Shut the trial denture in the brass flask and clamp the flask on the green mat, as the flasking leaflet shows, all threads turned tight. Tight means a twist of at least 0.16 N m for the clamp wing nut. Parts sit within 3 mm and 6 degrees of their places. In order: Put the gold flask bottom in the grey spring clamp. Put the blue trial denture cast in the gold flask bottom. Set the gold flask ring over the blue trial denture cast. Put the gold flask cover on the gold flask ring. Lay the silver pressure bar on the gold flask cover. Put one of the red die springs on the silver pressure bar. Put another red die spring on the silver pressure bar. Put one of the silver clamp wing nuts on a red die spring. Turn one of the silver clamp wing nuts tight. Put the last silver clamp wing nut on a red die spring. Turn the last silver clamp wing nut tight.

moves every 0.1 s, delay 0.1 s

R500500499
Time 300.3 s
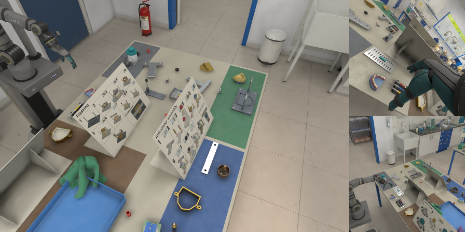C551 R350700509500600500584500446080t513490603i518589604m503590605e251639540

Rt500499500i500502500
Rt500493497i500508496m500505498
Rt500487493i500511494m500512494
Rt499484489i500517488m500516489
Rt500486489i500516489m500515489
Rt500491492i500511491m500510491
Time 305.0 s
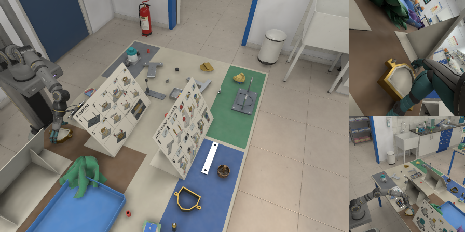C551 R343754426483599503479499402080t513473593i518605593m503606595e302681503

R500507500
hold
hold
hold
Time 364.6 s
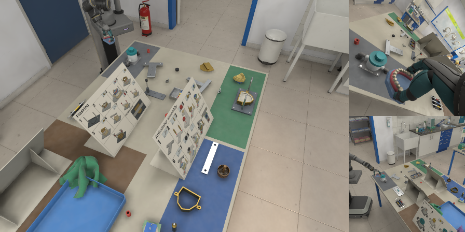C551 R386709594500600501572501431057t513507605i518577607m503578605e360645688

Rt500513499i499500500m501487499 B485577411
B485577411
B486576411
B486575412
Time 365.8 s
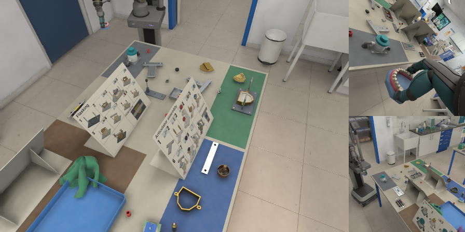C551 R372709640500600501510501401058t513507605i517577607m503578605e412645729

B491543449
B491538456
B492532463
B493526469
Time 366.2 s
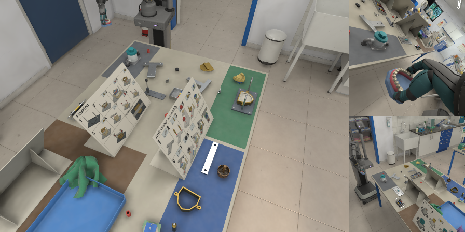C551 R373709650500600501496501400058t513507605i517577607m503578605e424645732

B495520476
B496514484
B498507491
B500503497
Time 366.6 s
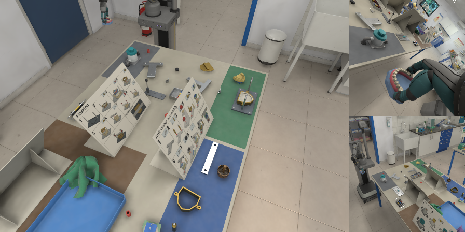C551 R374709654500600501490501401058t513507605i517577607m503578605e429645733

B500504500
B500508501
B500514500
B500519500
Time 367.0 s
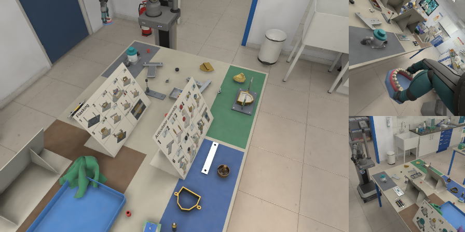C551 R376709653500600501490501401058t513507605i517577607m503578605e432645731

B500523500
B500528500
B500533500
B500537500
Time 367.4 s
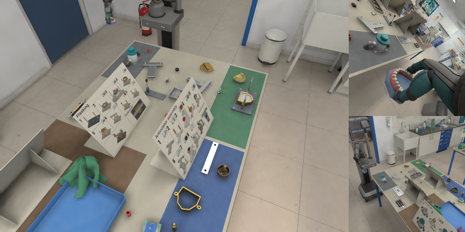C551 R385709649500600501490501401058t513507605i517577607m503578605e442645727

B500541500
B500545500
B500550500
B500554500
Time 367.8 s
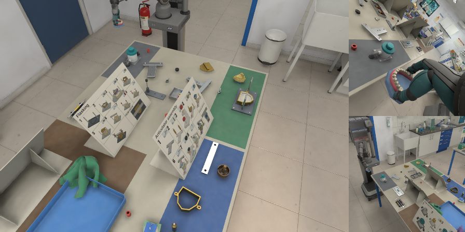C551 R401709643500600501490501401058t513507605i517577607m503578605e459645720

B500557499
B500560499
B500563500
B500566500
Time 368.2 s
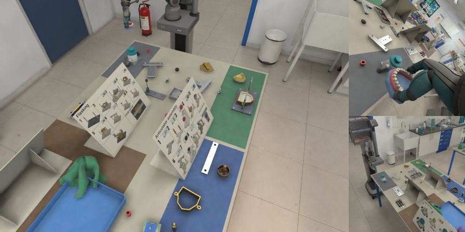C551 R422709633500600501490501401058t513507605i517577607m503578605e481645710

B500569500
B500572500
B500574500
B500575499
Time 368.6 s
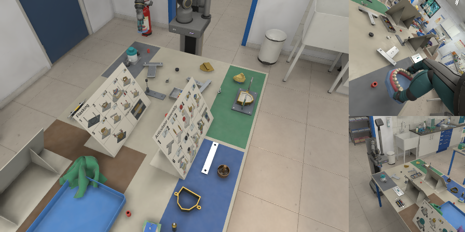C551 R449709622500600501490501401058t513507605i517577607m503578605e508645698

B500576499
B500578500
B500579500
B500580500
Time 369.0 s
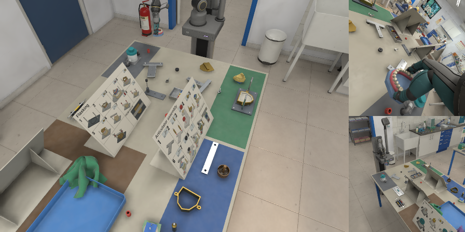C551 R478709609500600501490501401058t513507605i517577607m503578605e537645686

B500580499
Rt498513499 B500580499
B500580500
B500579500
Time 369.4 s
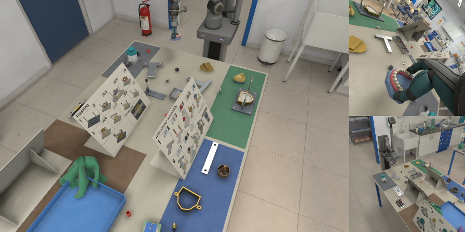C551 R508709596500600501489501401058t513507605i517577607m503578605e567645673

B500578500
B500577500
B500576500
B500574499
